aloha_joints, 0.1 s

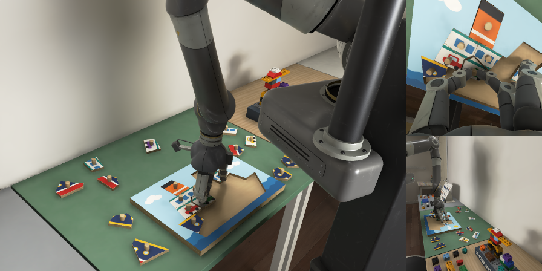R joints -53 63 -19 131 120 25 -47, 333 162 46, 0 0 -100, 72 -70 0, 7, tips 0 -16 175, 30 106 172, 0 14 177, -30 99 175. Torso joints 949. Base. Camera -436 630 782, 74 -43 -52, -45 -89 9
[-0.919, 1.099, -0.336, 2.293, 2.093, 0.434, -0.812, 0.05, 0.000, -0.016, 0.175, 0.030, 0.106, 0.172, 0.000, 0.014, 0.177, -0.030, 0.099, 0.175, 0.949, 0.000, 0.000, 0.000]

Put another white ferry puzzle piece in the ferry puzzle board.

[-0.917, 1.099, -0.329, 2.283, 2.090, 0.423, -0.799, 0.00, 0.000, -0.008, 0.172, 0.030, 0.108, 0.171, 0.000, 0.001, 0.172, -0.030, 0.099, 0.175, 0.949, 0.000, 0.000, 0.000]
